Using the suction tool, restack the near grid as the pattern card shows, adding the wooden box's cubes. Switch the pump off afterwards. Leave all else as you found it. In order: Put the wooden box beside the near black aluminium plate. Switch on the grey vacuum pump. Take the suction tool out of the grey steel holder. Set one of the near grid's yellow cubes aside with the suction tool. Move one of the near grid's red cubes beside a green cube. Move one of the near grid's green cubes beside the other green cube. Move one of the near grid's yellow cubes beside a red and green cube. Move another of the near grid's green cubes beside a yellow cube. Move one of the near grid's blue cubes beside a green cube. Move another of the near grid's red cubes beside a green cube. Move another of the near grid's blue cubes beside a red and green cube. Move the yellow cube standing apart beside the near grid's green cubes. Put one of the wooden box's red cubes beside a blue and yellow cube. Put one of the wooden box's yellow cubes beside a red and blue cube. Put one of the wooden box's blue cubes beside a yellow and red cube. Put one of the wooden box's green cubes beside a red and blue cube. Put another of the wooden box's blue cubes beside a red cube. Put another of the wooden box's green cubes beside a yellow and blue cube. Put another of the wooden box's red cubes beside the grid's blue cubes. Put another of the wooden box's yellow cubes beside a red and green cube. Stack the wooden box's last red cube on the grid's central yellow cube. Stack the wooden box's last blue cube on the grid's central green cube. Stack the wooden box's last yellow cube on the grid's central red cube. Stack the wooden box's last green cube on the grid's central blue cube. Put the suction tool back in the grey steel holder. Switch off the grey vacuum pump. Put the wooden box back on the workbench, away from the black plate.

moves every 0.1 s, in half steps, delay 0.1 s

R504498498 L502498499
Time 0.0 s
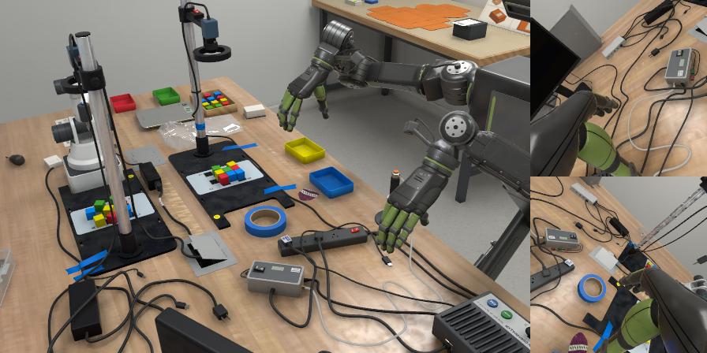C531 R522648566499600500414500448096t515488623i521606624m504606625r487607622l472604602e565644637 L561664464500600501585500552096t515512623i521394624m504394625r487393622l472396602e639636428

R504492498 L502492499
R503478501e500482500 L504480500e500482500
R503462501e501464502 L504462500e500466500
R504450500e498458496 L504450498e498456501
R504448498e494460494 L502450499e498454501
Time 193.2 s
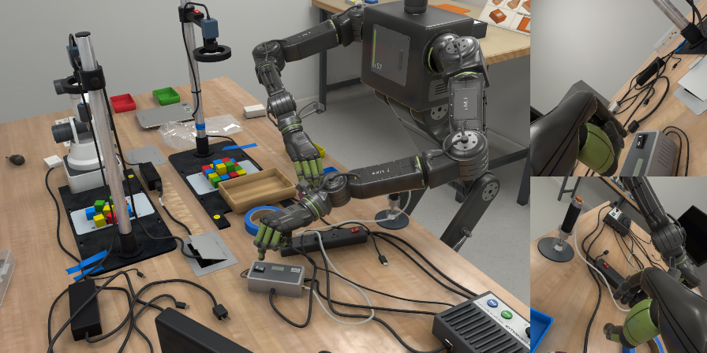C531 R517689560496599485543488410038t515520625i521573626m504574626r487574622l472576609e499633662 L491693485459583462579553530000t521456580i517452625m506456574r490460566l478461560e604646507

R402464524510484556500e491426496
R417464523510486547500e495440496
R435466519508490536500e498456501
R453474514507494526500e500472500
R473482508503496514500e501480497
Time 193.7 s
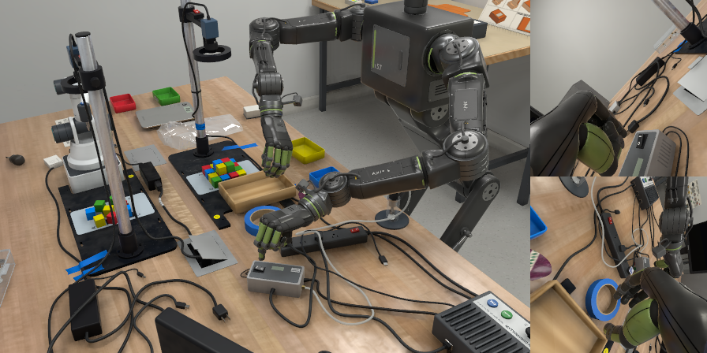C531 R494680565458590491552516416038t515520625i521573626m504574626r487574622l472576609e498618662 L491693485459583462579553530000t521456580i517452625m506456574r490460566l478461560e604646507

R491492505501498506500e501492497
hold
hold
hold
R504506503t500506500i500494500m500495500r500495500l500496500 L502482504
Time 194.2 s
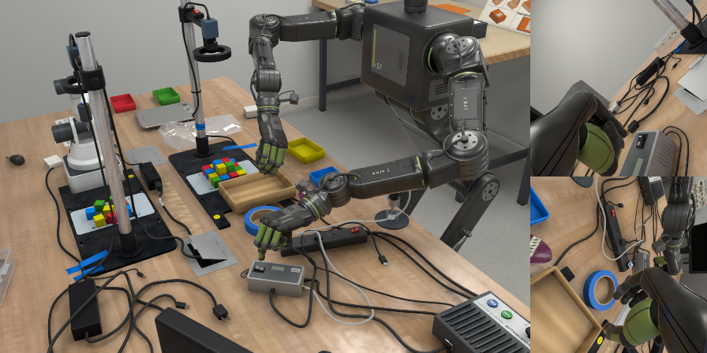C531 R492679565455589491553518417038t515520625i521573626m504574626r487574622l472576609e498617662 L491693485459583462579553530000t521456580i517452625m506456574r490460566l478461560e604646507

R504516503t500511500m500489500l500489500 L504464503
R502522504t500506500i500494500m500494500r500494500 L507444501
R502522504t500505500i500494500m500494500r500494500 L513430502
R502520504499500498500t500503499i500497499m500498499 L531428503e531456481
R502520504t501508498i500496499m501497499 L552438504
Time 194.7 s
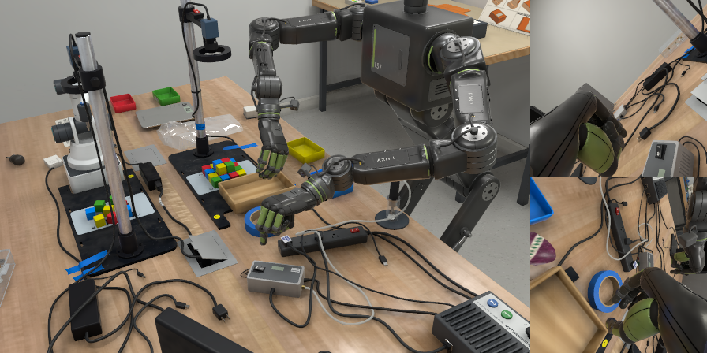C531 R492685565456589491553517417019t515529624i521564625m504564626r487565622l472565609e498620662 L494678485459583462579553529000t521456580i517452625m506456574r490460566l478461560e609638503

R502522504t500501500 L574452503
R501522502t500503500i500496500m500498500 L588466502
R501520502t500506498i500495499m500498499 L597474502
R501518502t500498500i500502500m500501500 L598476504
L598476504502500499500
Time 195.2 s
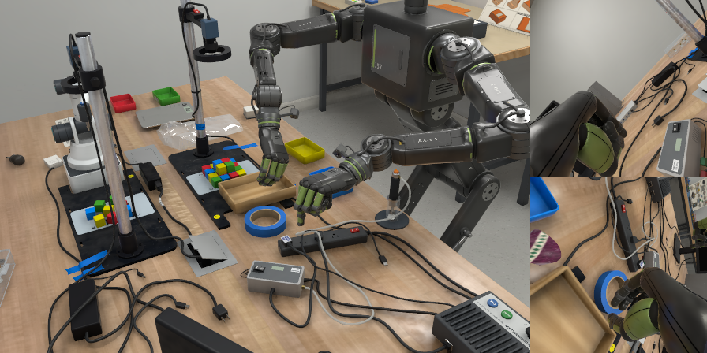C531 R492691565456589491553517417009t516536623i521559624m504561624r487564622l472565609e498624661 L518669485459582461579554529000t521456580i517452625m506456574r490460566l478461560e633629501

R502502504 L598474504
L599476503
L598476504
L595476503
L586478503
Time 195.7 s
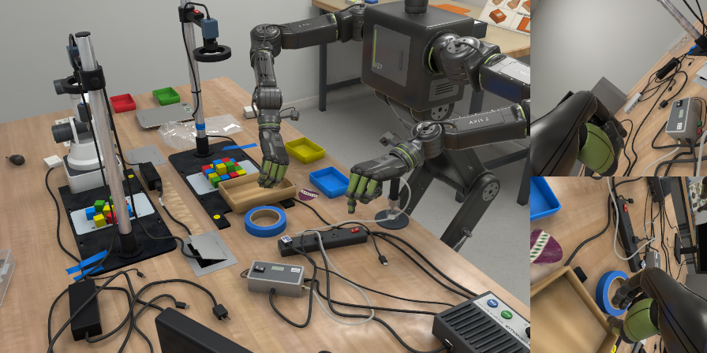C531 R493692565456589491553517417017t515531624i521563625m504563625r487564622l472565609e498624661 L545662485459583462579553530000t521456580i517452625m506456574r490460566l478461560e659616508

L563484502e552472533
L539490501e533490523
L519494501e513494511
hold
hold
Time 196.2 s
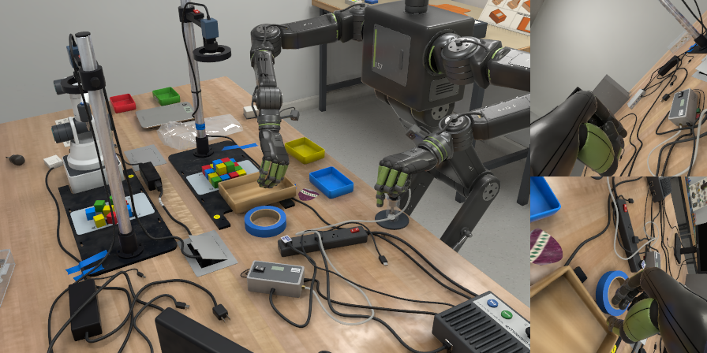C531 R492692565456589491553517417017t515531624i521563625m504563625r487564622l472565609e498625661 L555660485459583462579553530000t521456580i517452625m506456574r490460566l478461560e667612514

L502498504500498500500
hold
hold
R501504502
R501514502
